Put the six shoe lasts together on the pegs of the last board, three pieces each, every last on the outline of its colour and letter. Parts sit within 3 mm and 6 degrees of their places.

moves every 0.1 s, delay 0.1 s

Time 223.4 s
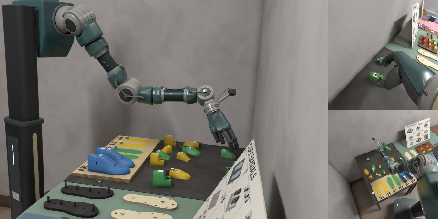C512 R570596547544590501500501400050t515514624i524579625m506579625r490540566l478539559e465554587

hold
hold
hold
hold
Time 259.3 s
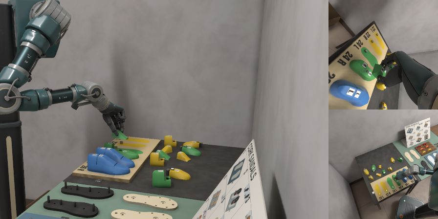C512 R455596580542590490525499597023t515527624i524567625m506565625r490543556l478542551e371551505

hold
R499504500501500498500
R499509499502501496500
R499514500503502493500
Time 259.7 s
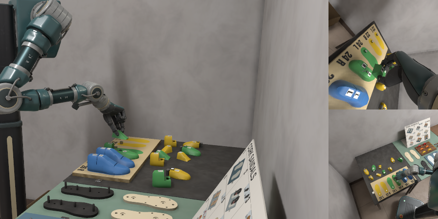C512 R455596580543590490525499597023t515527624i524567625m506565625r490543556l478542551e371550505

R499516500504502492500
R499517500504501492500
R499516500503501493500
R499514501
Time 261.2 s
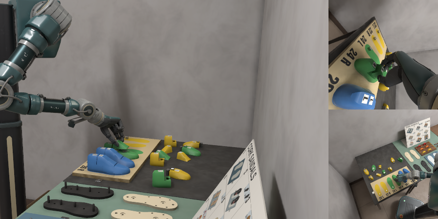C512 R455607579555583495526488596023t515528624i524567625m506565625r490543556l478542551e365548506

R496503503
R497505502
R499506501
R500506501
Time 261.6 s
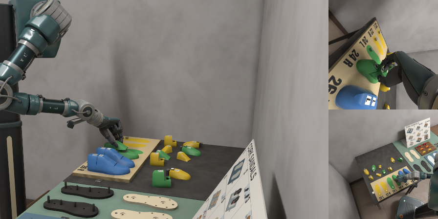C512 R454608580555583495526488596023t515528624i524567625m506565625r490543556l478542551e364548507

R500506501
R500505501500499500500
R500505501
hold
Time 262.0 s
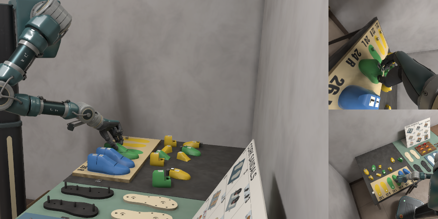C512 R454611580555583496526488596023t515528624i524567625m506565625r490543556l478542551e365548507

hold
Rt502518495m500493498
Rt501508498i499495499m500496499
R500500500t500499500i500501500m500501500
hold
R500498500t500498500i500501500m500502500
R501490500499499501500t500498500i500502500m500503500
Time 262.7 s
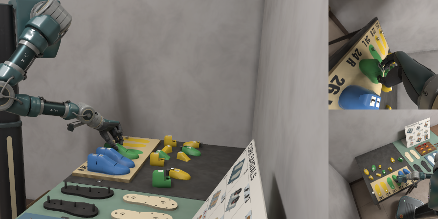C512 R454611580555583496526488596026t515526624i524569625m506566625r490543556l478542551e365548506

R503482497500499502500t500497500i500503500m500504500
R511479486500498505500t500491500i500509500m500510500r500499502l500500502
R520481475501496509500t500490500i500508500m500510500r500498506l501498505e545483455
R529487464501494512500i500506500m500508500r500498504l501497505e567471442
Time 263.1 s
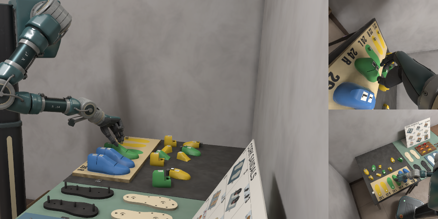C512 R456605577552585496524489596035t515522624i524573625m506571625r490543556l478542551e369546501

R534493459501493514500r500498506l501498505e573461445
R535497458500492515500r500499505l500500503e569458457
R533497460500492515500l500500502e567454467
R533498460500493515500l500500502e558460478
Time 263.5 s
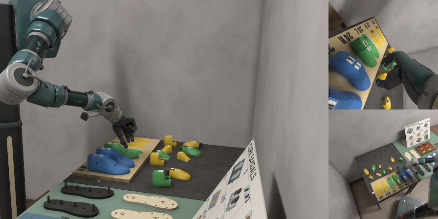C512 R468602561536593501517492598049t515515624i524579625m506579625r490540564l479539558e396532481

R535499458499494515500r500500501e544475491
R536499457499493515500
R536498457499492516500
R536499456499492516500
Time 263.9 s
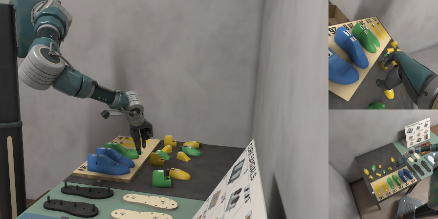C512 R482602544515599503508496600049t515515624i524579625m506579625r490540566l478539559e416521475

R536500457499493516500
R532501461498494514500
R527503467497494511500
R517507476498496508500
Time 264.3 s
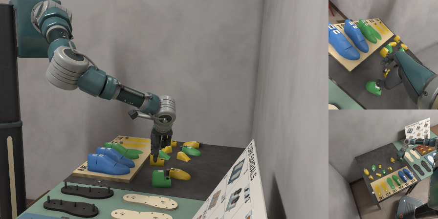C512 R496602526493600502498498600049t515515624i524579625m506579625r490540566l478539559e432522481

R508511487498498505500
R501510496
R499505500
hold
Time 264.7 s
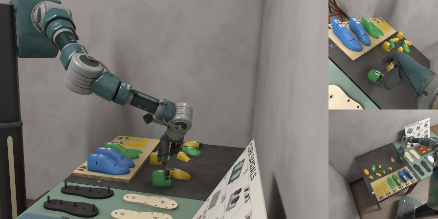C512 R502606520485599499494500600049t515515624i524579625m506579625r490540566l478539559e440526488

hold
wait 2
R498499500
R497498500
hold
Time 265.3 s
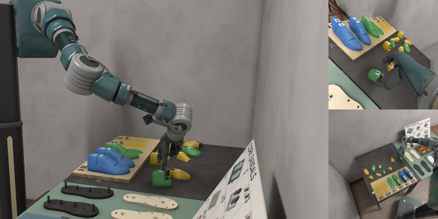C512 R501606520485599499494500600049t515515624i524579625m506579625r490540566l478539559e440526488

hold
hold
R499510501
R499521501501500500500
R498527501
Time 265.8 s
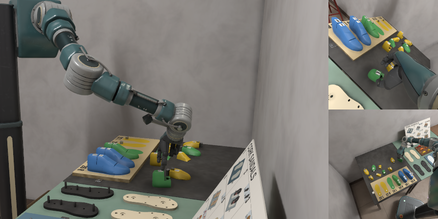C512 R501607520486599499494500600049t515515624i524579625m506579625r490540566l478539559e440527488

R499526500
R498522500
R498516500
R498508500
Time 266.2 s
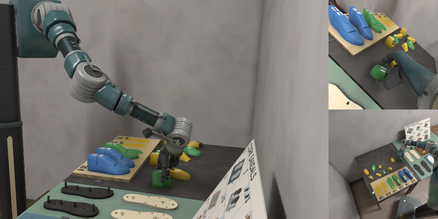C512 R501618520485599500494499600049t515515624i524579625m506579625r490540566l478539559e442534495

hold
hold
hold
Rt500505500i500495500m500496500
hold
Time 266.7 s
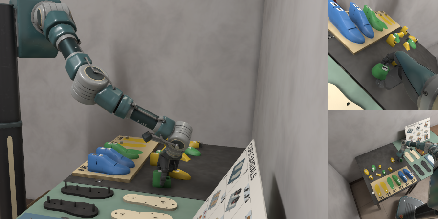C512 R501621520485599500494500600049t515515624i524579625m506579625r490540566l478539559e442535497

Rt500505500i500495500m500495500
Rt500504500i500495500m500496500
Ri500495500m500496500
Rt500503500i500495500m500495500
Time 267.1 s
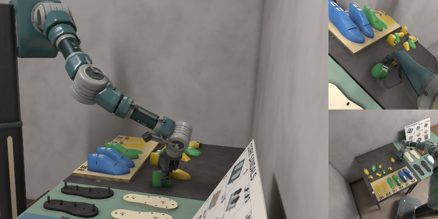C512 R501621520485599500494500600037t515520624i524572625m506574625r490540566l478539559e442535496

Ri500499500m500499500
Rt501513498i499495499m500495499r500500498l501500498
Rt502523495i499491498m500491497r500500497
Rt502525493i499488497m500489496l501500497
R499494501t502526492i499486496m499487495r500500497
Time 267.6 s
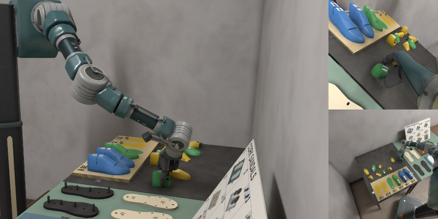C512 R501621520485599500494500600034t515522624i524570626m506572625r490540564l479539558e442535496

R498485501t502525493m499486496r500500497l501500498
R498473501l500500498
R497463502r500500497l500500498e494478479
R493459510500501500500e492474476
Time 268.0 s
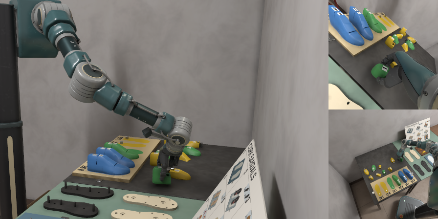C512 R501615520485599499494500600033t515522624i524569625m506571625r490540561l479539555e440532493

R486461524500503500500r500501497l500501498e488473475
R477471538500504500500
R472482546501505500500
R469493549501505500500r500501499l500501498
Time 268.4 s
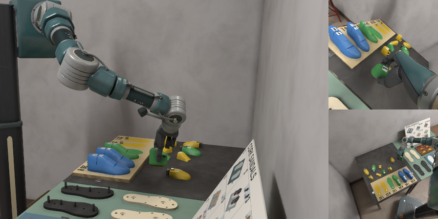C512 R496601528486599499497500600033t515522624i524569625m506571625r490541558l479540553e436521483

R469498550501505500500
R470499550500505500500e495501499
R470499550500506500500t502526492i498487497r499501499e498503501
R470499551501506500500e499506503
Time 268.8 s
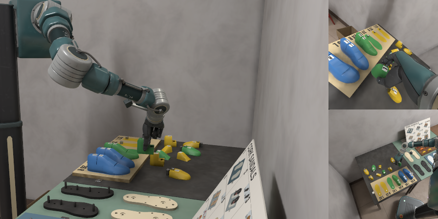C512 R484599548486599501504500600033t515522624i524569625m506571625r490541557l478541551e432520480

R470500551501505500500e499512506
R470499550501505500500e499517509
R470499550500505500500e497523512
R469499551500506500500e494529516
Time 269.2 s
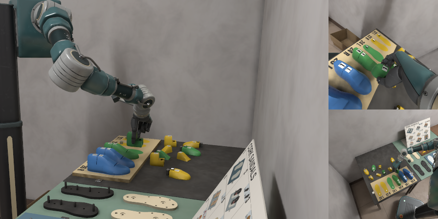C512 R472599569486599502511500599033t515523624i524570625m506571625r490542556l478541551e432524483

R470499551501506500500e491534520
R470503549501505500500e487537524
R472508546500505499500
R476515539500504499500
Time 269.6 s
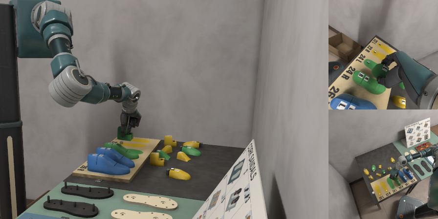C512 R460599589485599504519499598033t515523624i524570625m506571625r490542556l478541551e429538491

R483522528500503500500
R490524515500502500500
R495520506
R498513501
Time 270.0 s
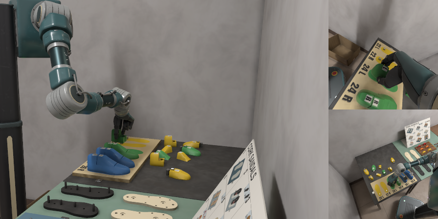C512 R452607601486599504523500597033t515523624i524570625m506571625r490542556l478541551e423550501

R499506500
hold
hold
hold
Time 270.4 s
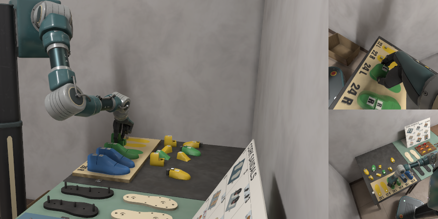C512 R452611602486599504524499597033t515523624i524570625m506571625r490542556l478541551e422551502

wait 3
R499500500500499500500
R499501501501498499500
R499502501501498499500
R499504500
R499505500
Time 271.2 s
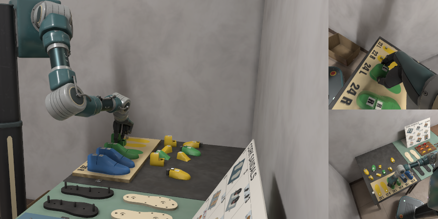C512 R452612602487599505522498598033t515523624i524570625m506571625r490542556l478541551e422550502

R499505500
R499505501
R499506501
R499506501
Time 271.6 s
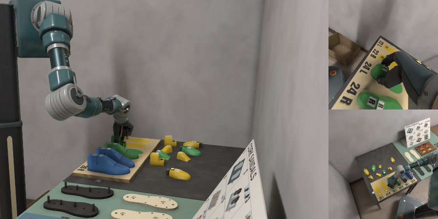C512 R452614602487599505521498598033t515523624i524570625m506571625r490542556l478541551e422551502

R499505500
R498505500
hold
hold
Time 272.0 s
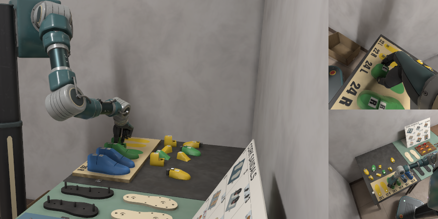C512 R452616602487599505521498598033t515523624i524570625m506571625r490542556l478541551e422551503

R499500500
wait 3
Rt500514497i499492499m500492498
R499499501t500501500i500499500m500499500
Rt500499500i500501500m500501500
R499498501t500499500i500502500m500502500
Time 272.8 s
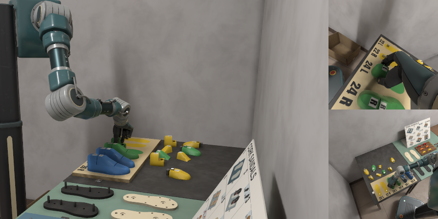C512 R452616602487599505522498598035t515521625i524570626m506572626r490542556l478541551e422551503

R500491500t500499500i500502500m500502500
R502482500t500498500i500503500m500502500
R509475501t500493500i500508500m500507500r500499502l500499502
R520473503499501499500t500488500i500512500m500512500r500498506l501498505
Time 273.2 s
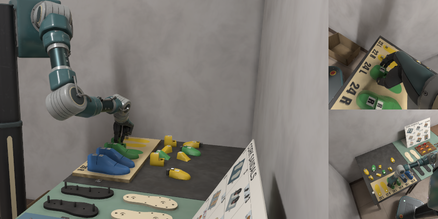C512 R453612602487599505521498598040t515519624i524574626m506575626r490542556l478541551e423550502

R534478504499503498500i500511500l500499504
R545485505499504498500i500506499m500505499
R552493504499504497500r500500502l500500502e522502516
R554497505499504497500r500500502
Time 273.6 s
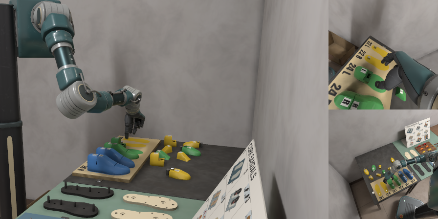C512 R468604603489599504525499597062t515508625i524585625m506586625r490540562l478540555e430549504

R553499505499505497500
R553499505499505497500r500500502l501500502
R553499505499504497500r500500502
R553499505499504497500r500500502
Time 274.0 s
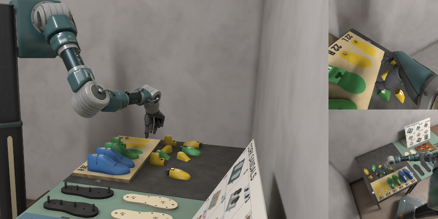C512 R491604605493600503531499595063t515508624i524585625m506585625r490540564l478539558e439550513

R553499505499504496500l500500501
R552500504499505496500
R550500505499505497500
R547501504499504497500
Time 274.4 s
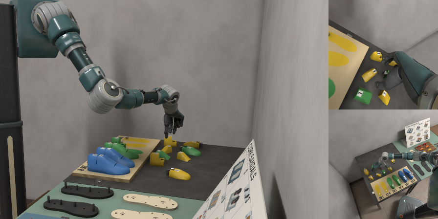C512 R513604607497600502537499593063t515508624i524585625m506585625r490540566l478539559e449549524

R540502504499503497500
R532504503499503497500
R519507502
R507509501
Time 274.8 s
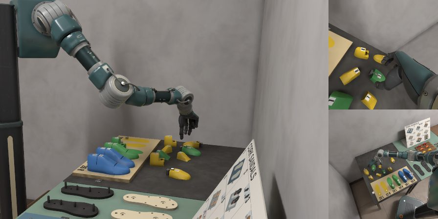C512 R529605609500600501541499591063t515508624i524585625m506585625r490540566l478539559e456546535

R501507500
hold
hold
hold
R498510500
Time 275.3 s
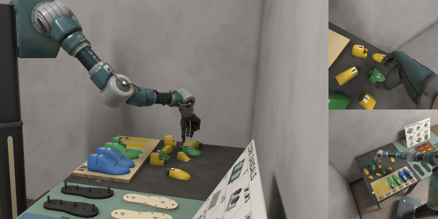C512 R530608609500600501541499591063t515508624i524585625m506585625r490540566l478539559e457546537

R498522500
R497529501499500500500
R498528501
R498524501
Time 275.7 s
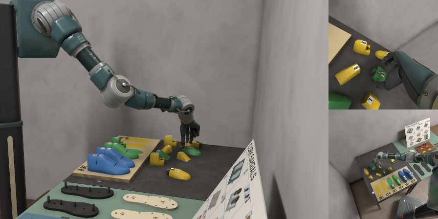C512 R530617609500600500541500591063t515508624i524585625m506585625r490540566l478539559e457547541

R499517500
R499508500
R499502500
hold
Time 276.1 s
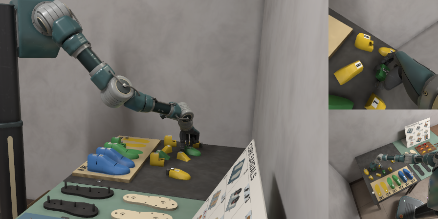C512 R530623609500600500541500591063t515508624i524585625m506585625r490540566l478539559e456548545

hold
Rt500505500i500494500m500495500
hold
Ri500494500m500495500
Rt500504500i500495500m500495500
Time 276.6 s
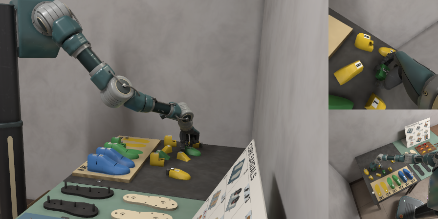C512 R530623609500600500541500591054t515512624i524580625m506581625r490540566l478539559e456548545

Rt500504500i500495500m500495500
Rt500504500i500495500m500495500
Rt500499500i500496500m500501500
Rt500506499i500499500m500498499
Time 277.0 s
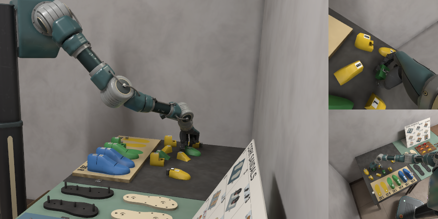C512 R530623609500600500541500591048t515513625i524575625m506578625r490540566l478539559e456548545

Rt501518497i499494499m500492498r500500498l501500498
Rt502528494i499489498m500487497r500500497
R498494500t502529493i498487497m500486496l501500497
R498485500t502529493i498485497m499484496r500500497
R496474500r500500497l501500498
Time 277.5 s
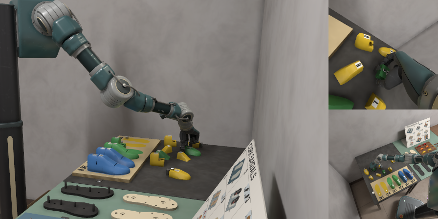C512 R530623609500600500541500591045t515516624i524575625m507577625r490540563l479540557e456548545

R490466499i499485497l500500498
R477466497500498499500t502529493r500500497l500500498
R462471495500497499500
R449482493499496499500r500501497l500501498
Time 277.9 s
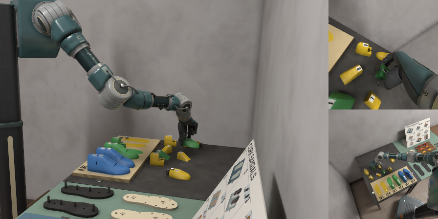C512 R526611608501600500541499591045t515516624i524574625m506577625r490540560l479540554e454548535

R443491493499495499500
R442497493500495500500
R442499493500495500500r500501498l500501499
R442499492500495500500
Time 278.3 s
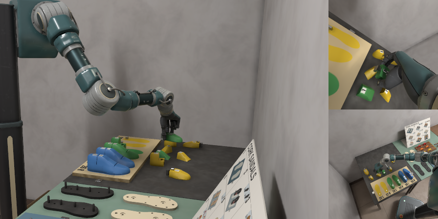C512 R505606605503600500535499594045t515515624i524574625m506577625r490541558l478541552e444550519

R442500492499495499500
R443500493499495499500r500502499l500501499
R444501493500495499500
R450502494500496500500
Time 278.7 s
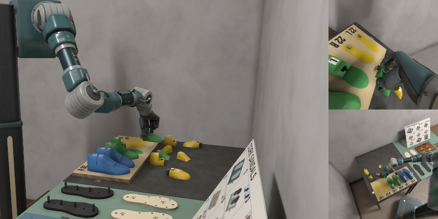C512 R482606601504600499528500596045t515515624i524574625m506577625r490542556l478542551e434550507

R458504495500496500500
R470507497
R484510498
R493510499
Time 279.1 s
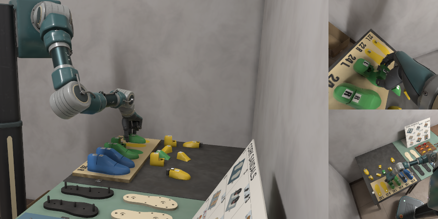C512 R464608599505600500523499597045t515515624i524574625m506577625r490543556l478542551e425549501

hold
hold
R499499501
hold
hold
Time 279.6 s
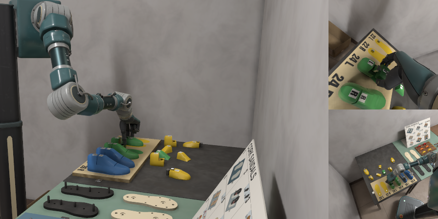C512 R463611599505600500523499597045t515515624i524574625m506577625r490543556l478542551e424549501

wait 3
R499500501499500499500
R499501503
R499502503
R499504502
